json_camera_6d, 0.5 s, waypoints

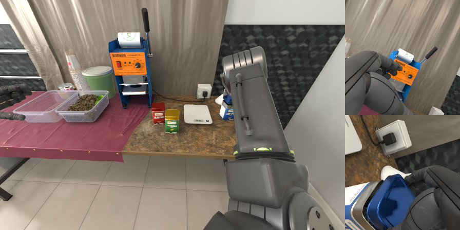R 350 -101 789, 40 65 64, -17 -64 75, 76, tips 13 -4 104, 21 84 104, 5 84 105, -8 36 47, -18 35 43. L -376 -34 332, 86 -15 49, 40 79 -45, 81, tips 13 10 103, 18 -89 104, 3 -89 105, -11 -90 102, -24 -88 86. Camera 513, 0 -82 -57
{"right": {"position": [0.350, -0.101, 0.789], "rotation": [-0.900, 0.411, 0.144, -0.170, -0.636, 0.753], "gripper": 0.076, "thumb": [0.013, -0.004, 0.104], "index": [0.021, 0.084, 0.104], "middle": [0.005, 0.084, 0.105], "ring": [-0.008, 0.036, 0.047], "little": [-0.018, 0.035, 0.043]}, "left": {"position": [-0.376, -0.034, 0.332], "rotation": [0.324, -0.588, -0.741, 0.403, 0.795, -0.454], "gripper": 0.081, "thumb": [0.013, 0.010, 0.103], "index": [0.018, -0.089, 0.104], "middle": [0.003, -0.089, 0.105], "ring": [-0.011, -0.090, 0.102], "little": [-0.024, -0.088, 0.086]}}

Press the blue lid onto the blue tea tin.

{"right": {"position": [0.355, -0.087, 0.804], "rotation": [-0.899, 0.411, 0.150, -0.162, -0.630, 0.759], "gripper": 0.061, "thumb": [0.016, 0.042, 0.098], "index": [0.019, 0.058, 0.106], "middle": [0.004, 0.063, 0.105], "ring": [-0.008, 0.035, 0.048], "little": [-0.018, 0.034, 0.043]}, "left": {"position": [-0.376, -0.034, 0.332], "rotation": [0.323, -0.587, -0.742, 0.403, 0.795, -0.453], "gripper": 0.081, "thumb": [0.013, 0.010, 0.103], "index": [0.018, -0.089, 0.104], "middle": [0.003, -0.089, 0.105], "ring": [-0.011, -0.090, 0.102], "little": [-0.024, -0.088, 0.086]}}
